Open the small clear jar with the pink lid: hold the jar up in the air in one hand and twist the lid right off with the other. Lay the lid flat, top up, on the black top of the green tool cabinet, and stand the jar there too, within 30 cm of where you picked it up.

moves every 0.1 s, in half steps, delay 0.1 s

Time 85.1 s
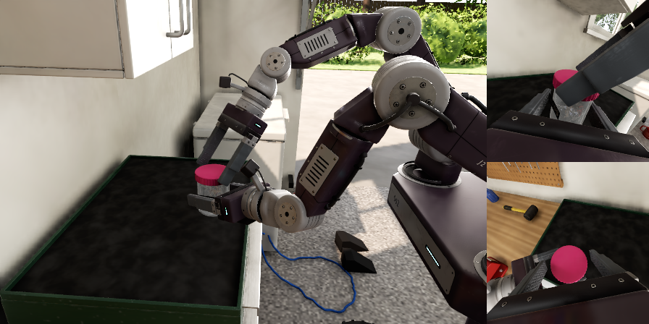C524 R484582425450581470449501586100e579507450 L481596428433527569572501569080e558523373

R498500498500490500460 L502498500500510500500
R500498498500482502490 L504496504500520500500
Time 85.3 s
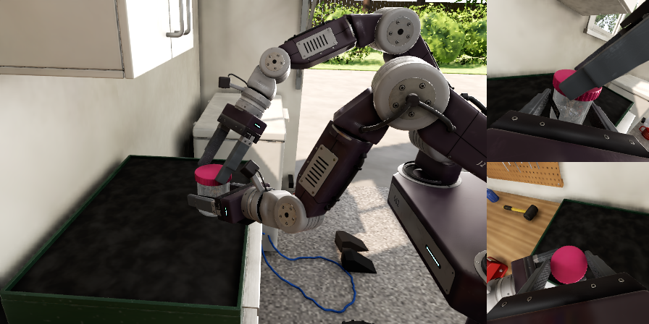C524 R483582425451581469448501586079e578507450 L481596428433526570572500569080e558523373

R502498498500472502490 L506496504500528502500
R504500496500466500490 L508496504500534502500
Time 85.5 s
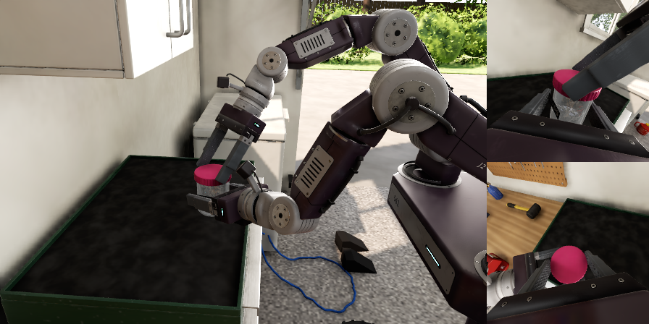C524 R483582425452581466443501582079e577508451 L481596429438527574577500564080e557524371

R502498496502464500500 L508496504500536500500
R502498498502462500500 L508498504500538500500
